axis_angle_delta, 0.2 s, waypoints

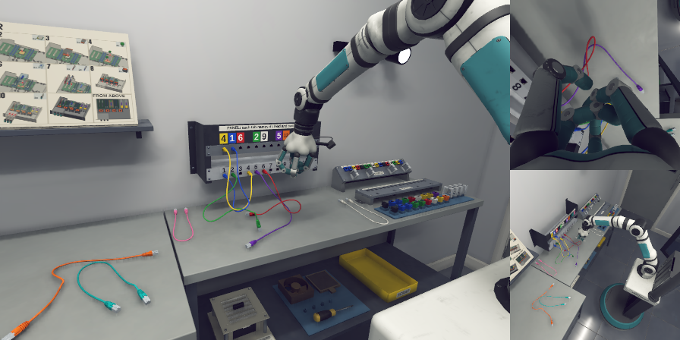R 715 -33 1052, 22 -1 -98, -22 97 -6, 22, tips 0 -19 132, -13 4 116, 11 15 133, -11 16 133, 20 7 90. Base. Camera -11 447 1308, 87 -40 -27, -41 -91 2

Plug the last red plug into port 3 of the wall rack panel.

position: 0.1 -1.4 0.3; rotation: 0.21 -0.02 -0.98 42.4; gripper: 2.2; thumb: 0.0 0.0 0.0; index: -0.2 0.1 -0.3; middle: 0.0 0.1 0.0; ring: 0.0 -0.1 0.0; little: -0.1 0.0 0.3
